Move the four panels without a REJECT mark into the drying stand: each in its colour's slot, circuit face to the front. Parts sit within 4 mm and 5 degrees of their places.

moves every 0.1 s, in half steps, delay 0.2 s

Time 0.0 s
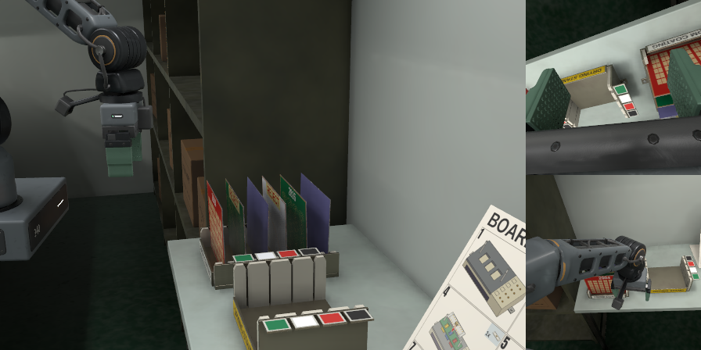C515 R438572516500600500494500600094e371483548

hold
B505500502
B517500508
B532500517
B545501524
B552501528
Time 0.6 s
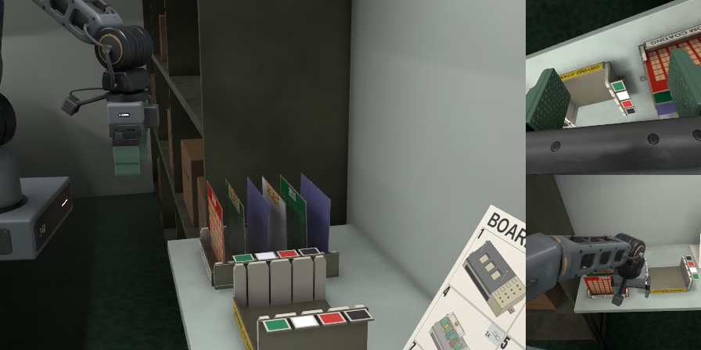C515 R443571517501600500493500600094e374483548

B554502528
B551501526
B542501521
B528501513
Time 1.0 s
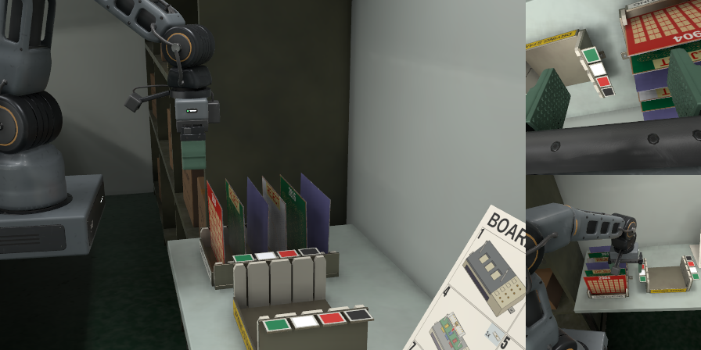C515 R469572528500600500484500599094e395483553

B513500506
hold
hold
hold
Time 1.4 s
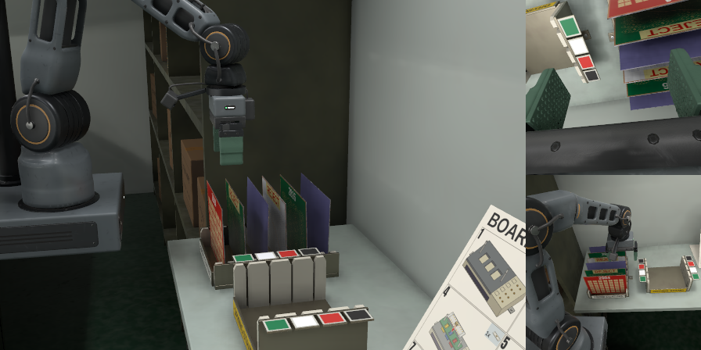C515 R480572534500600500481500598094e409483556

hold
hold
R516502514500508500460
R534506528500520500460
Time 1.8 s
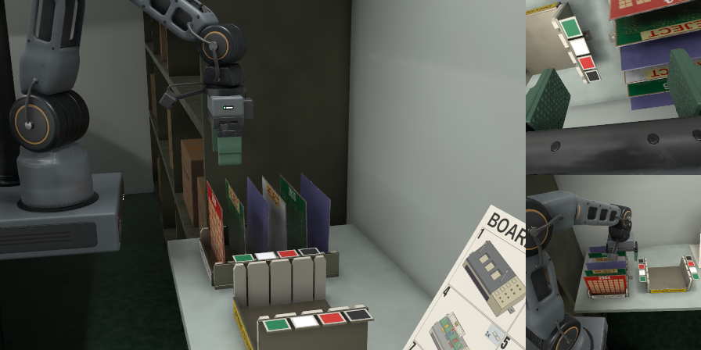C515 R480572533500600500481500598094e408483556

R545510538500534500460
R550510540500548500460
R551510544500558500460
R551510544500562500460
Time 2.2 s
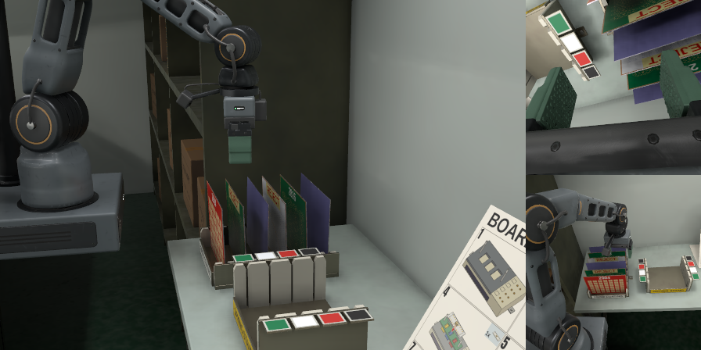C515 R487573539500600500501500600076e413484556

R551508542500564500461
R551508542500564500500
R551510542499562498500
R551510542499562498500
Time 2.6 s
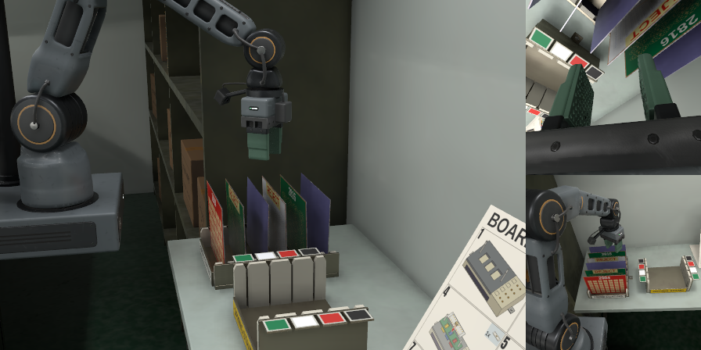C515 R498575549499600500546501589040e422487557

R551510542500564500500
R551510542500564500500
R551510542499560498500
R551510542499554498500
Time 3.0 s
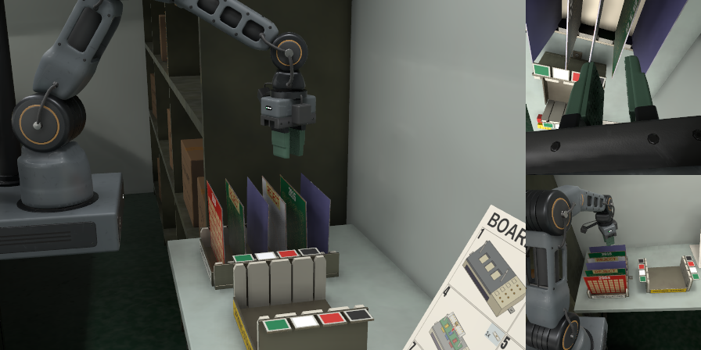C515 R509577559499600499581501558024e432492560

R543508536502540499500
R532506527502526499500
R516502514
R505500505499504498500
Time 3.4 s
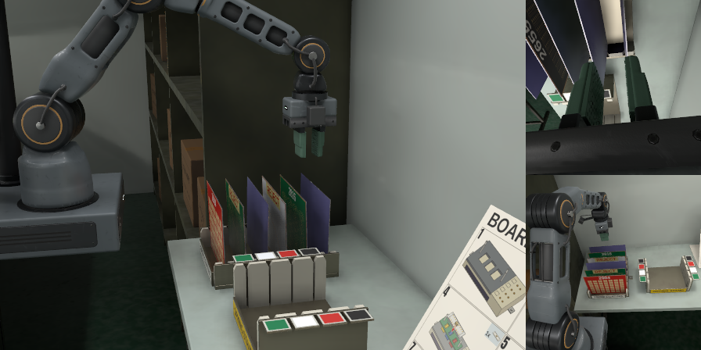C515 R519579567499600500596501526024e441498563

hold
R499500498500500500500
R499504498
R499524498
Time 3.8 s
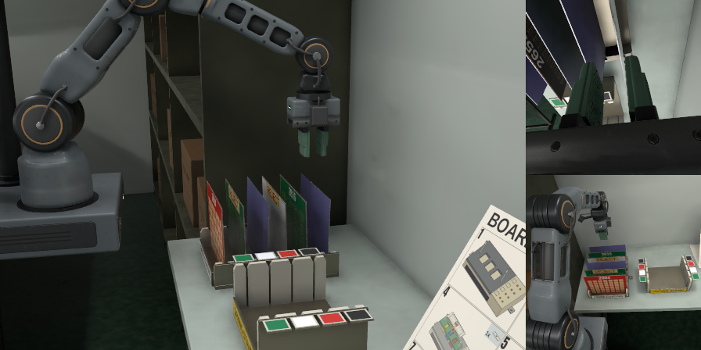C515 R521579568500600500597500523024e442499564

R501548498
R501574498
R502590499501498498500
R500590500
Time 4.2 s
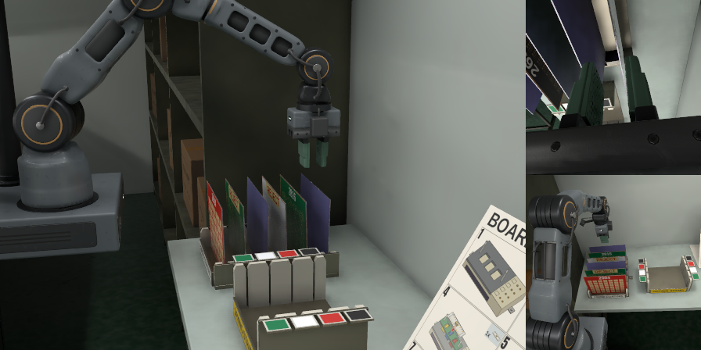C515 R521586568500600500597500523024e444501564

R499578498500500500476
R499552498
R500528500
R498510501
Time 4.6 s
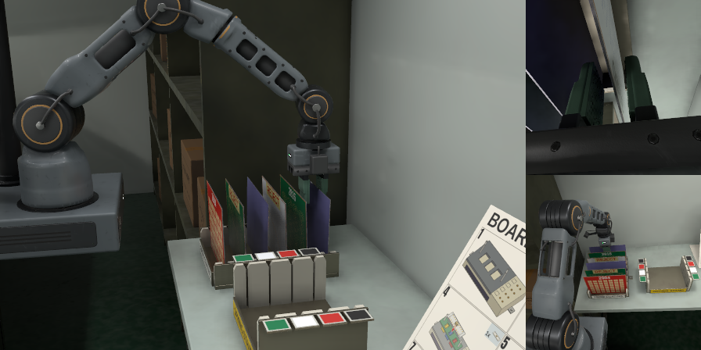C515 R521605568500600500597500523024e451507564

hold
hold
hold
hold
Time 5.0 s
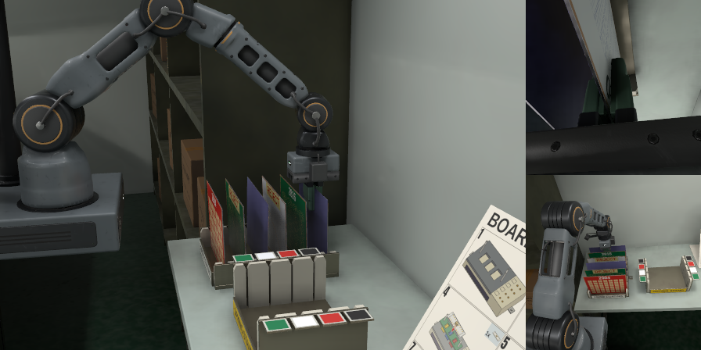C515 R521607568500600500597500523001e452509564

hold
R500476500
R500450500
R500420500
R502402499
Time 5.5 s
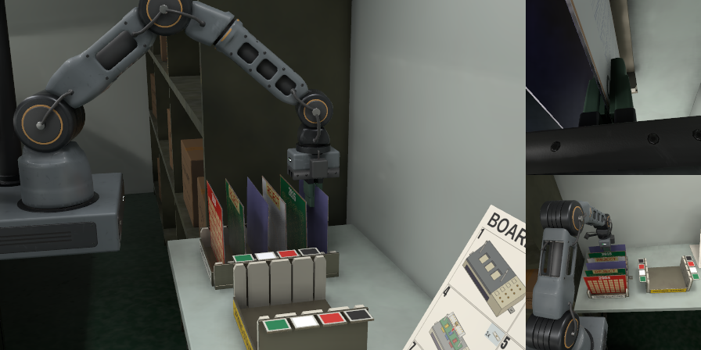C515 R521604568500600500597500523001e451508564

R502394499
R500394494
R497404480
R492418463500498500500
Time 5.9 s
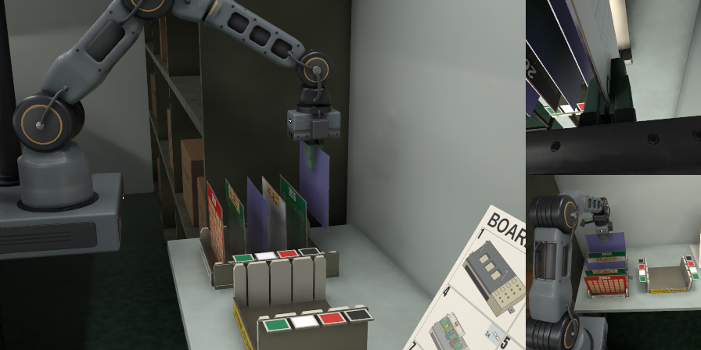C515 R521583567500600500597500523001e444501564

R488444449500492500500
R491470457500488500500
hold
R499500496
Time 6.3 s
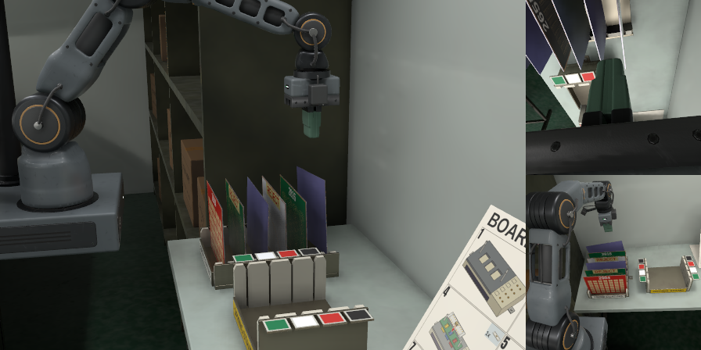C515 R519567559501600500596499527000e438496561

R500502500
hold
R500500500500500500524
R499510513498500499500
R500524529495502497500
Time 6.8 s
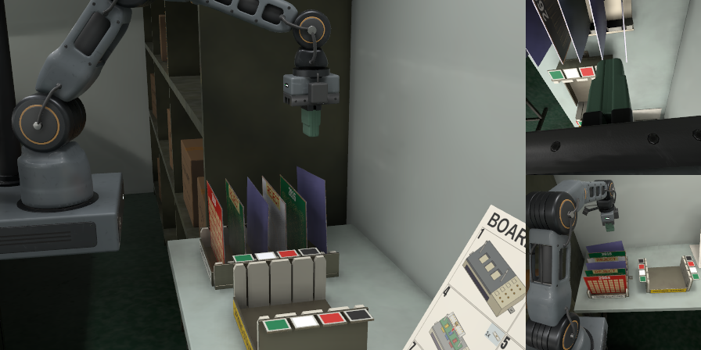C515 R519567558501600500596499529000e437495560

R501536543493504498500
R501544549491506496500
R502550545491506496500
R502556537491504496500
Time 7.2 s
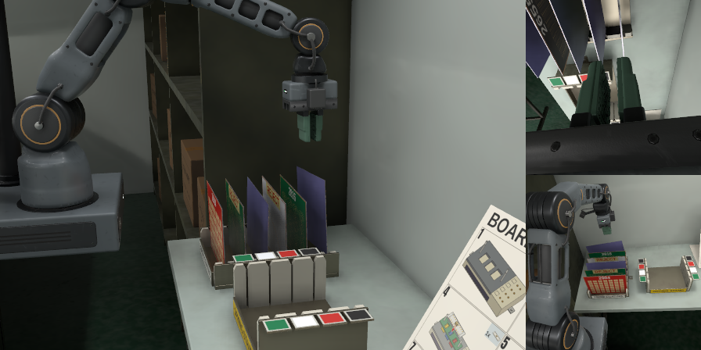C515 R519571563502600497596499527016e438496562

R502564522493504498500
R503568510496502499500
R502570499498500499500
R503568495499500498476
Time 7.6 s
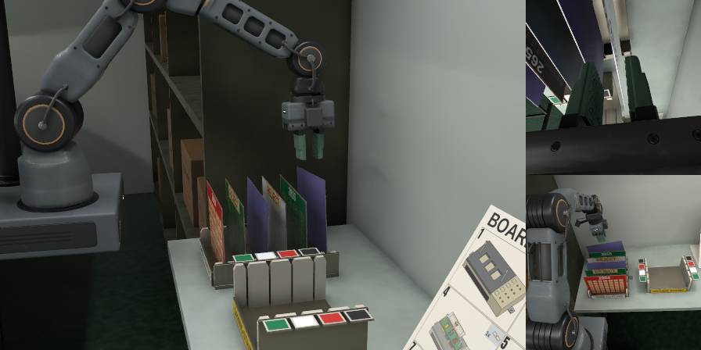C515 R519584571504599490597498524024e441499567

R502556493
R501542496
R499524498
hold
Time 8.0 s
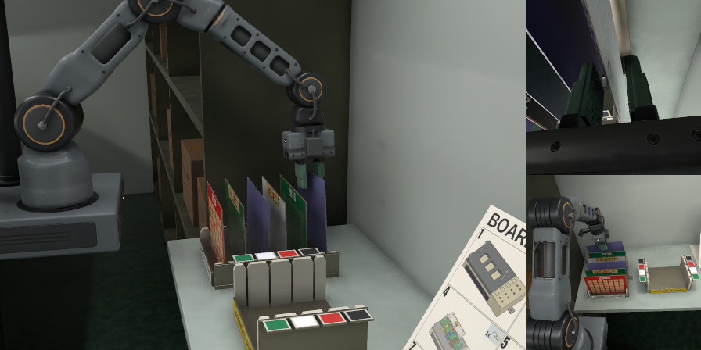C515 R520598570505599489597498523024e447504567

hold
hold
hold
hold
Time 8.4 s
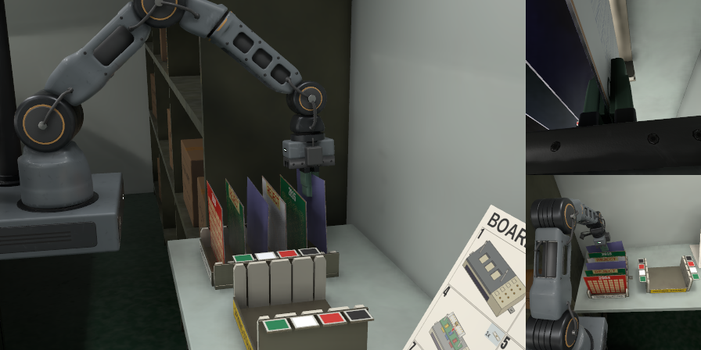C515 R520601570505599489597498523001e448505567

hold
R502498499
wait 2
R500474500
R499446502
R499420504504500501500
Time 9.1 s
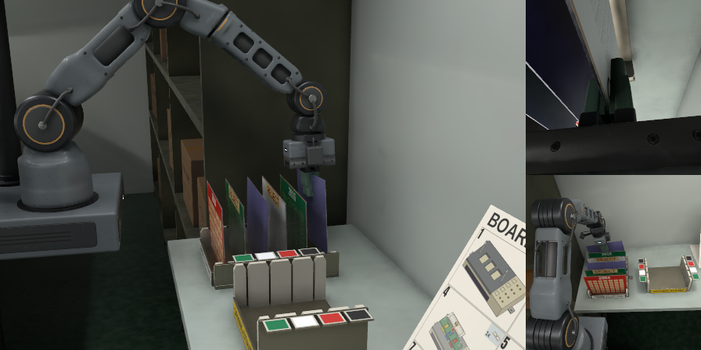C515 R520601570505599489597498523001e448505567

R499402504509500504500
R497394497512500507500
R494398485514500507500
R493420465511498503500
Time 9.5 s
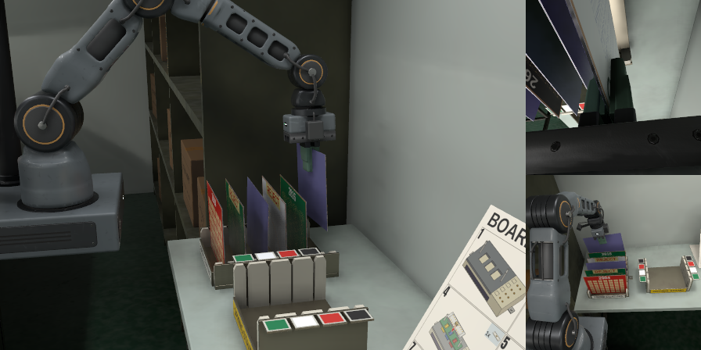C515 R520585571503600493597498524001e442499566

R490442447504492501500
R487464435501474502500
R486480431500456500500
R485492427500434500500
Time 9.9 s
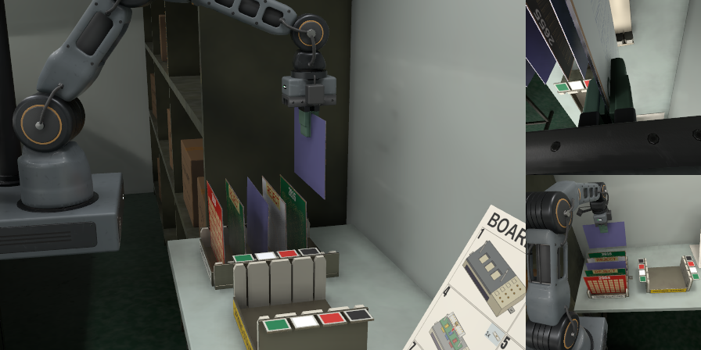C515 R518567564501600500596499526001e437495562

R487496427498416501500
R487500427498406501500
R487500427500402500500
R484500426500402500500
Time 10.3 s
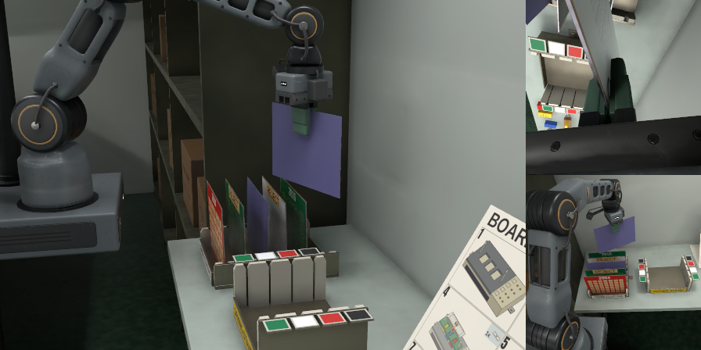C515 R515564548500600500574500567001e434493557

R485500427498402501500
R487500427498402501500
R487500427500402500500
R487500427500402500500
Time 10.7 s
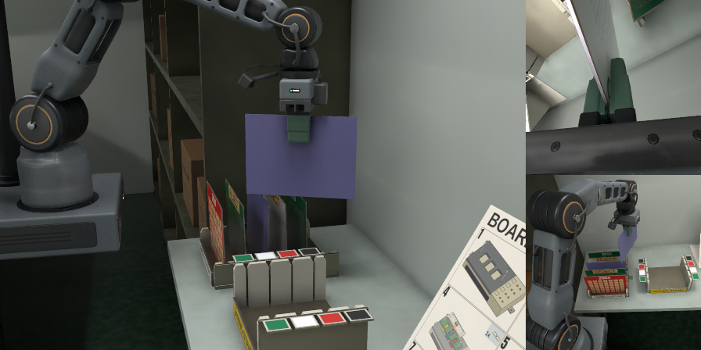C515 R512565532501600500510500600001e433493551

R485500427498400501500
R485502427498400501500
R487500427500402500500
R487500427500402500500
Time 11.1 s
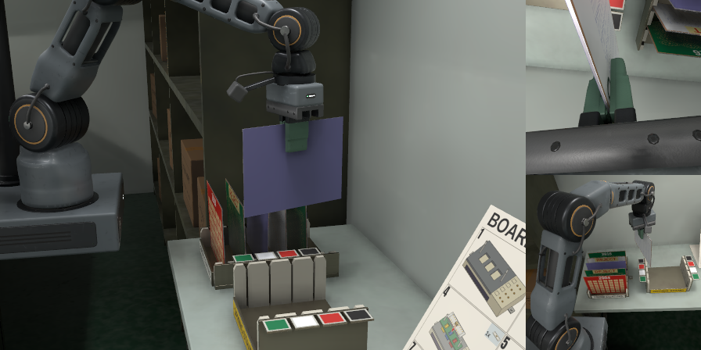C515 R509565516500600500440500580001e433494545

R487500427498404501500
R485500427498414501500
R485500429500428500500
R488500441500448500500
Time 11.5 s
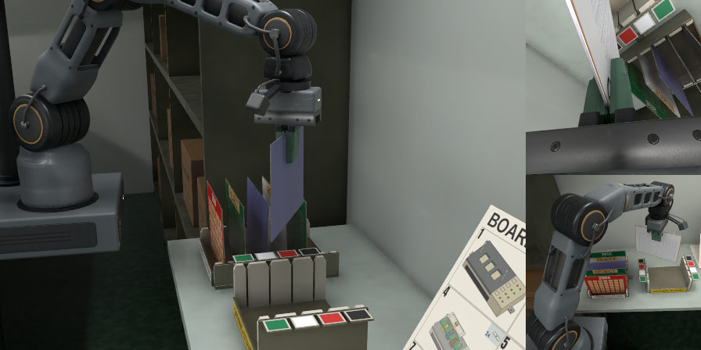C515 R506565500500600500402500519001e433497539

R491500457498468501500
R496500478498486501500
hold
hold
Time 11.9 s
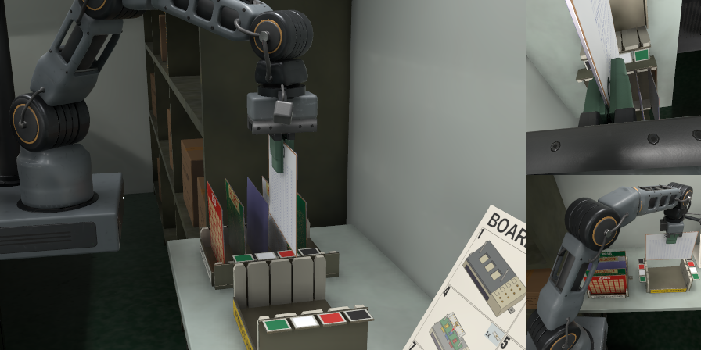C515 R504565487500600500402500478001e434500533

hold
R502526501498500499500
R505554503493500498500
R502568506489500499500
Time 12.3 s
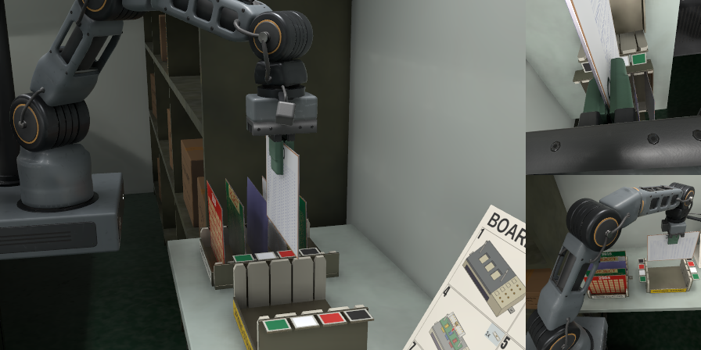C515 R504566486500600499403500477001e435500533

R498568507489500497500
R498558507493500498500
R499544504496500499500
R500532506
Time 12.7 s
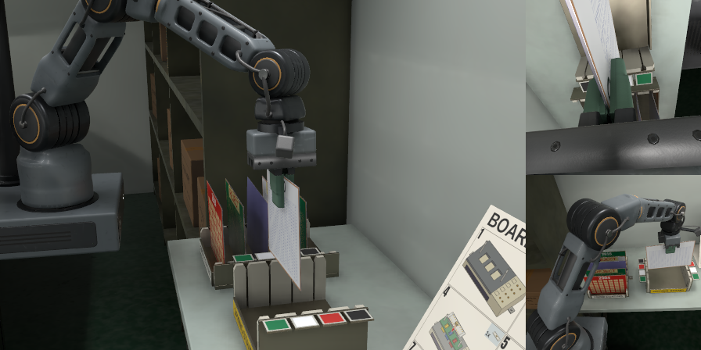C515 R504581487502600492403500477001e436501533

R497524511500500500500
R498520507502500499500
R500524500504500501500
R502540491511500503500
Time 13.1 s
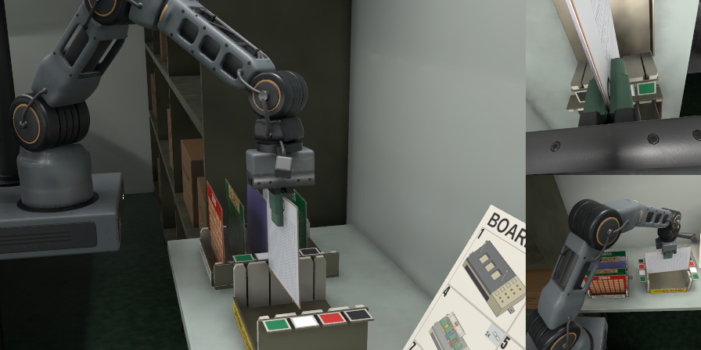C515 R504588489502600491403500477001e437502533

R502554485516500504500
R501564489511500503500
R501562496504500501500
R499548498502500499500
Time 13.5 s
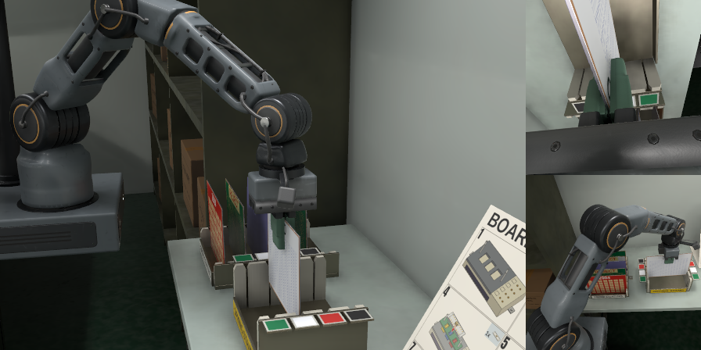C515 R504597487500600498403500477001e441507529

R498532501502500499522
R500516500
hold
R500500500
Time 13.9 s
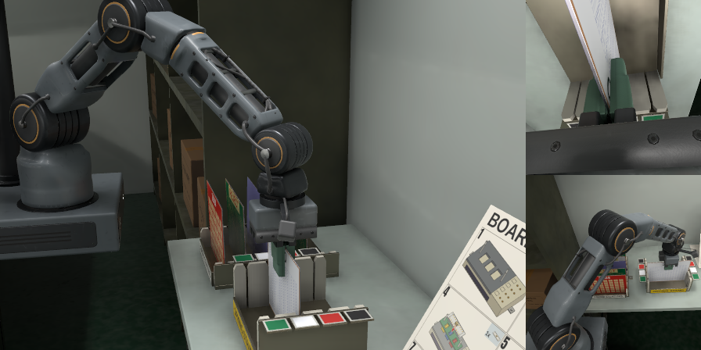C515 R504607486500600500403500477001e444513526

hold
hold
hold
hold
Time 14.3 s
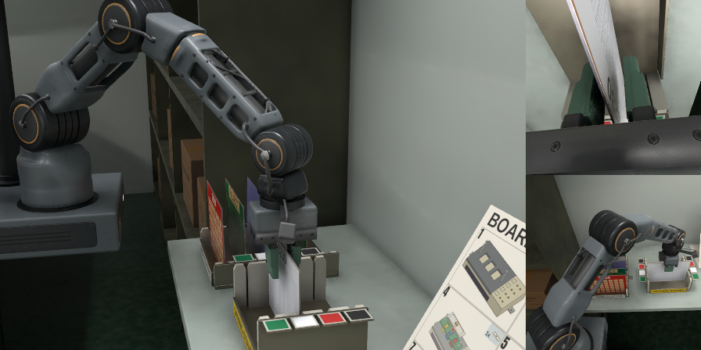C515 R504607486500600500403500477023e444513526

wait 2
R500474500
R500446500
R500418506
R498406517
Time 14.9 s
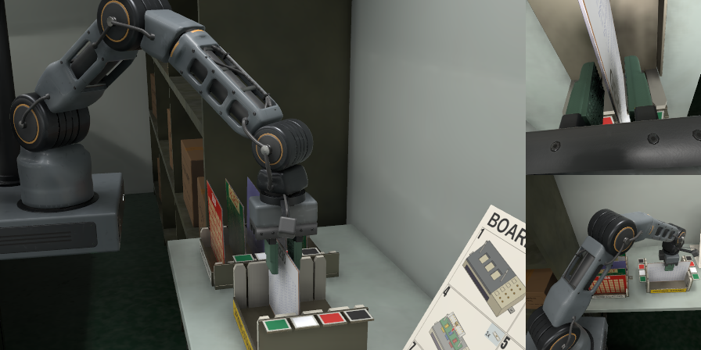C515 R504603486500600500403500477023e444512526

R494414547
R488436578
R485462597
R485482606
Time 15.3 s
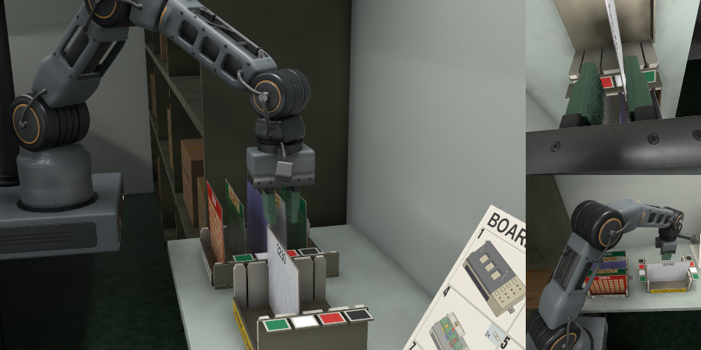C515 R503585494501600500403501477023e438503532

R484494610
R484496610
R484496610500500500500
R484496610
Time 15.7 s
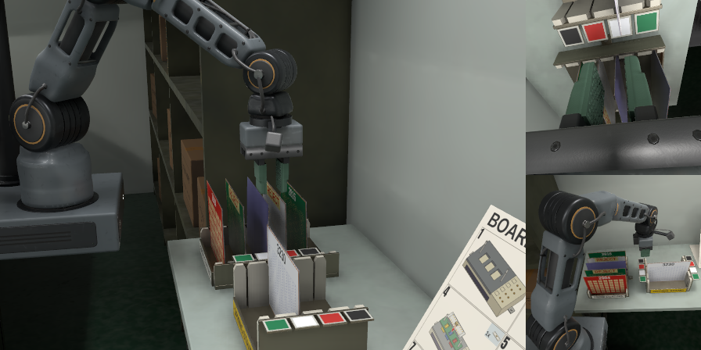C515 R499581517500600500403500477023e431493544

R484498610
R483498608
R485496606
R487496597
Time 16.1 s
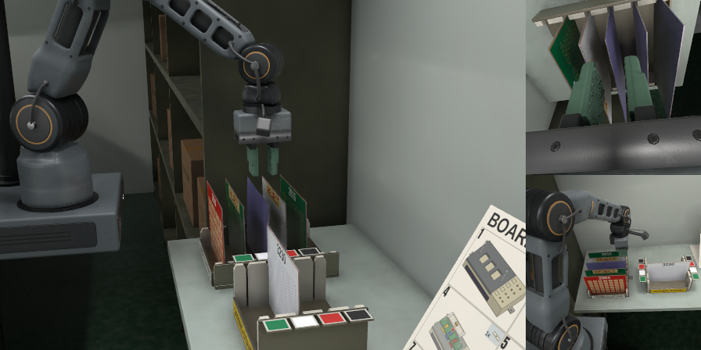C515 R496580540501600499403500477023e425488554

R489498573
R493500550
R498500523
R500500506
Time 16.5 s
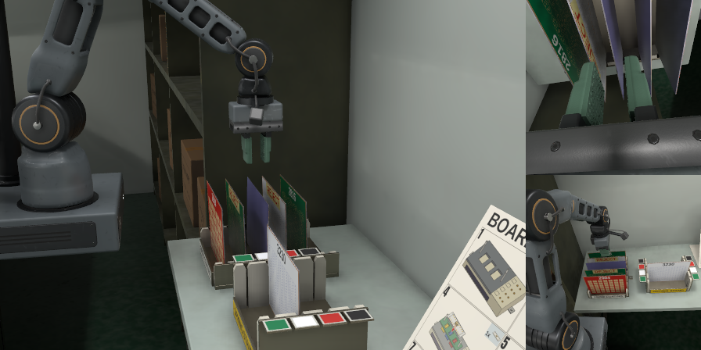C515 R492580559501600499403500477023e420486560

hold
R500500500
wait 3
R500502500
hold
hold
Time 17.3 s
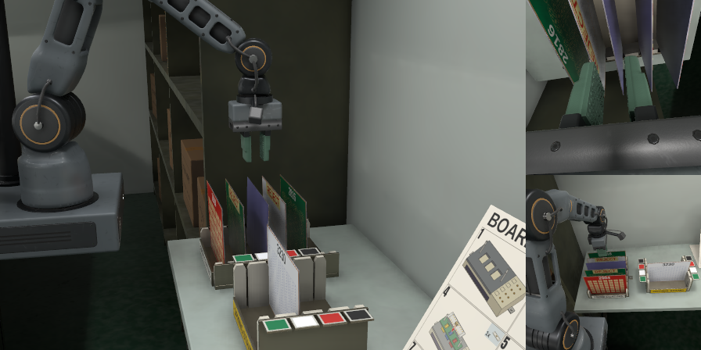C515 R492580561500600500403500477023e420486561

hold
R500522500
R500550500
R500576500
R500590500
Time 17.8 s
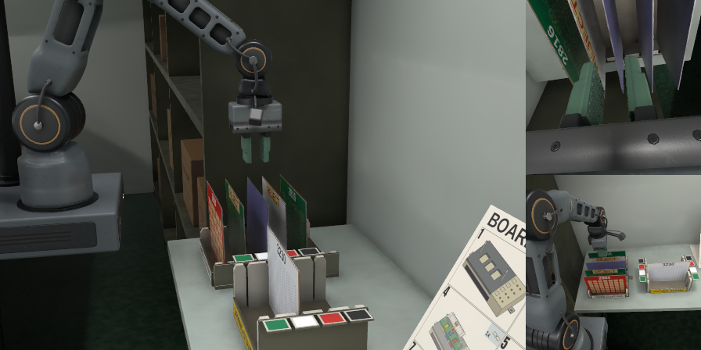C515 R492582561500600500403500477023e421486561

R498588499
R500576500500500500477
R500552500
R498528501
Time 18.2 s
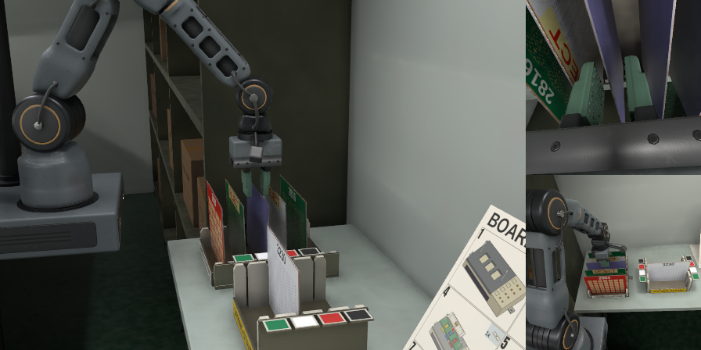C515 R492600561500600500403500477023e431491561

hold
R500502500
hold
hold
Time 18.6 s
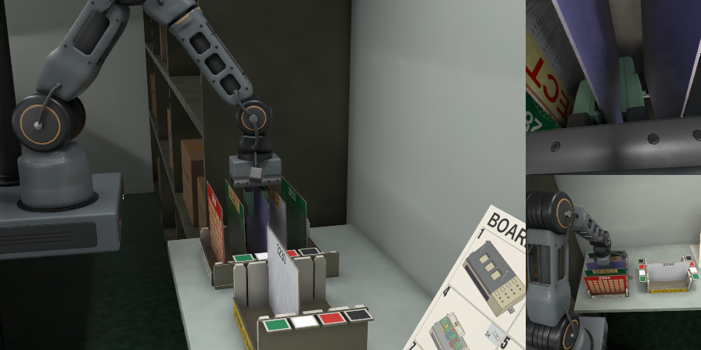C515 R492607561500600500403500477010e436494561

hold
R500476500
R500450500
R500422500
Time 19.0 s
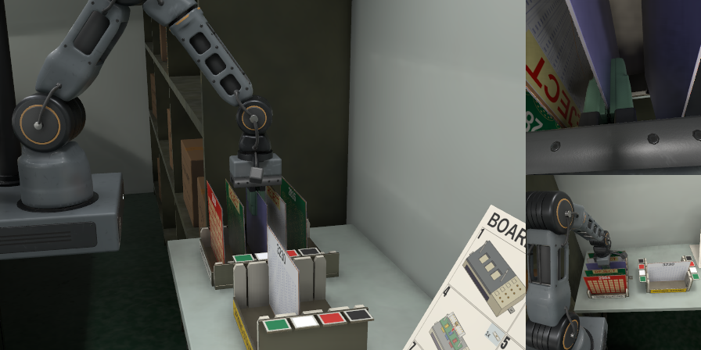C515 R492607561500600500403500477001e436494561

R502404499
R502394499
R503396495
R507404481
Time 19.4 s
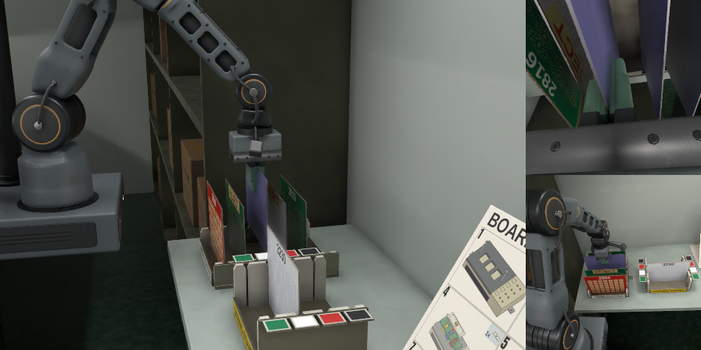C515 R492592561500600500403500477001e427489561

R516418467500502500500
R520442457500508500500
R522462453500516500500
R523478448500534500500
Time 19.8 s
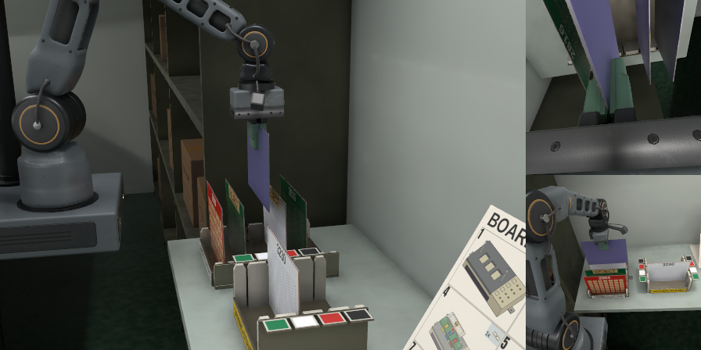C515 R494571557500600500403500477001e417485560

R525486446500554500500
R524494444500574500500
R526498443500588500500
R526500443500592500500
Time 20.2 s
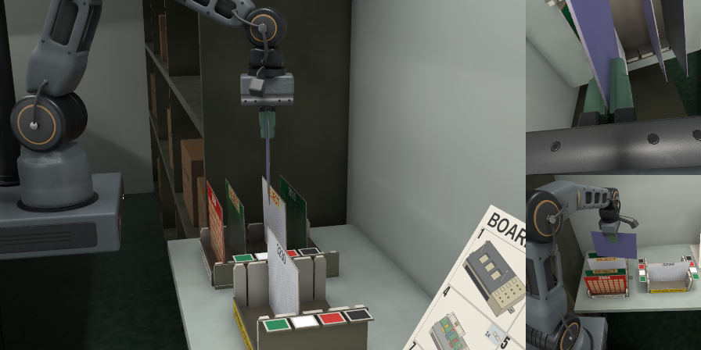C515 R499565546500600500400500503001e420486557

R524500444500594500500
R524502444499596498500
R526502443499596498500
R526500443500594500500
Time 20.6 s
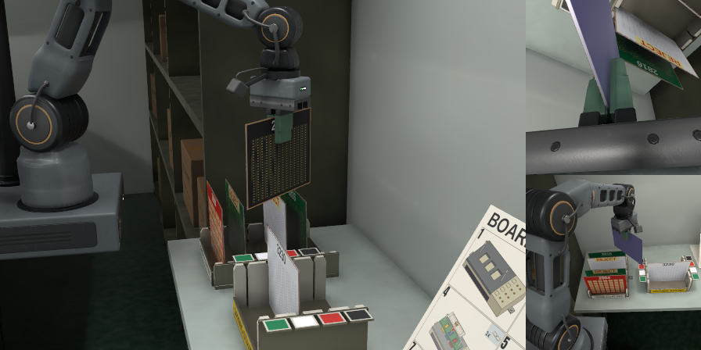C515 R504565533500600500424500565001e426489553

R524500444500594500500
R524500444500596500500
R524500444500596500500
R526502443500594500500
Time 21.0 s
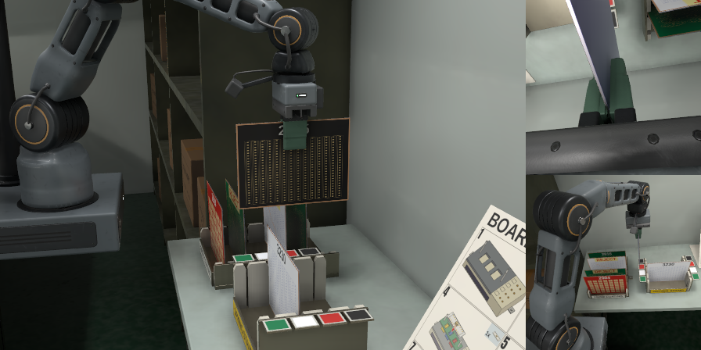C515 R510565521501600500486500599001e433494547

R524502444500594500500
R524500444500594500500
R524500442500592500500
R526502443498582501500
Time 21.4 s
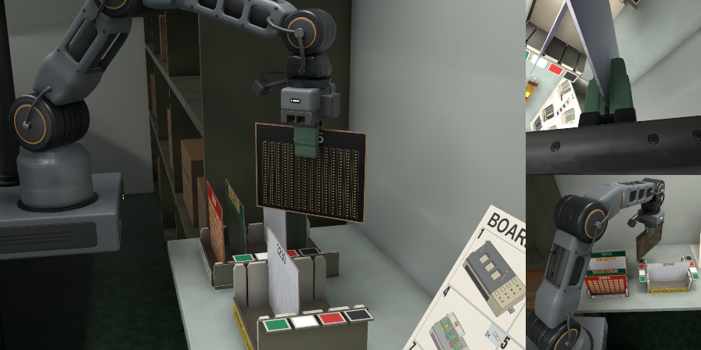C515 R516565509500600500555500584001e439500541

R525502446498570501500
R521500453500548500500
R515500463499528498500
R507500481499514498500
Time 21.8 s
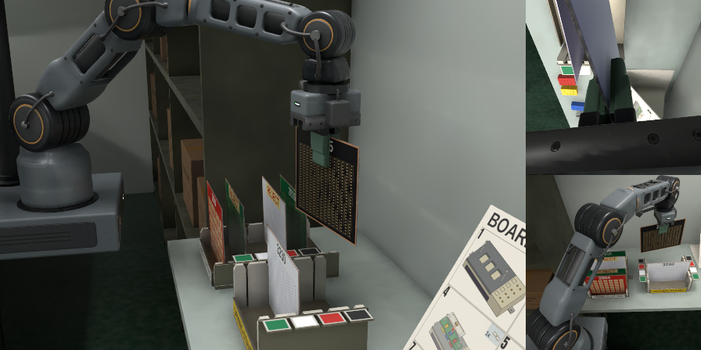C515 R521566496500600500593500536001e446509534

hold
R500498500
hold
hold
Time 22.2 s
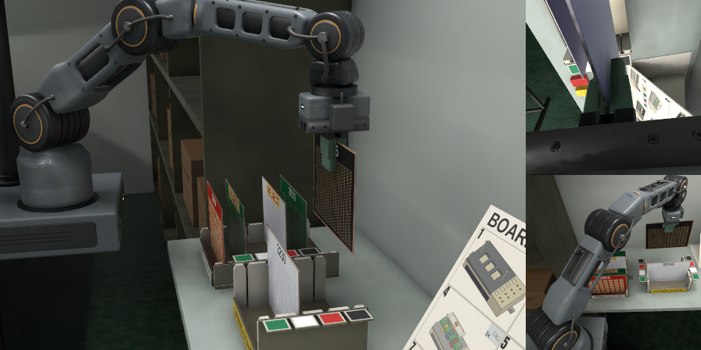C515 R523566492500600500597500522001e448514531

R500526500502498501500
R501554498507498502500
R503570495511498503500
R500568494511500503500
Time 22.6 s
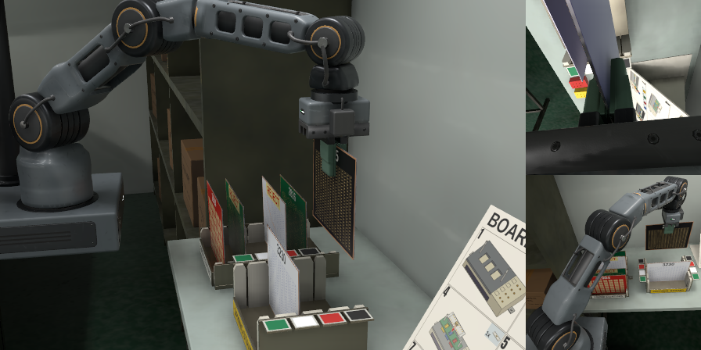C515 R523570491500600501597500523001e449515531

R501558496507500502500
R501544498
R502532493502500499500
R501524489
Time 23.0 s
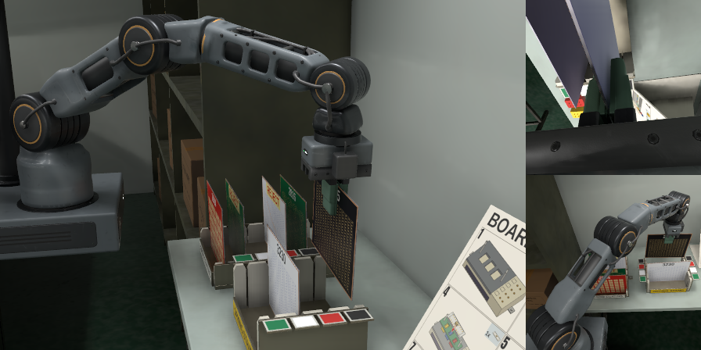C515 R524583490498600508597500524001e452522527

R502522493
R500524500496500499500
R498538507489500497500
R495552514484500496500
